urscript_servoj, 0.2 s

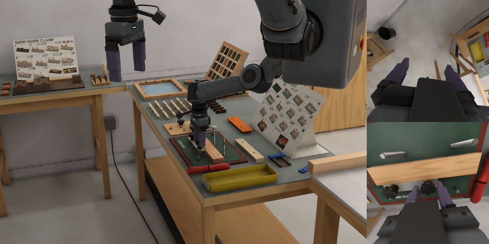R joints 39 -10 28 42 59 -61 60, 556 -303 63, 0 0 -100, -74 67 0, 47. L joints 0 135 4 111 -74 43 119, 371 466 593, 0 0 -100, 0 -100 0, 94. Torso joints 742. Base. Camera -260 1364 883, 44 -82 -36, -89 -46 -2
servoj([0.6729, -0.1781, 0.4945, 0.7288, 1.0287, -1.0578, 1.0390]) # right
rq_move(129) # right
servoj([0.0030, 2.3554, 0.0708, 1.9367, -1.2907, 0.7463, 2.0753]) # left
rq_move(0) # left
set_torso([0.742])
set_base([0.000, 0.000, 0.0000])

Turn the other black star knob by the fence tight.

servoj([0.5997, -0.1377, 0.3383, 0.7865, 0.9117, -1.1864, 0.7532]) # right
servoj([0.0024, 2.3541, 0.0710, 1.9376, -1.2895, 0.7443, 2.0768]) # left
set_base([0.000, 0.000, 0.0001])
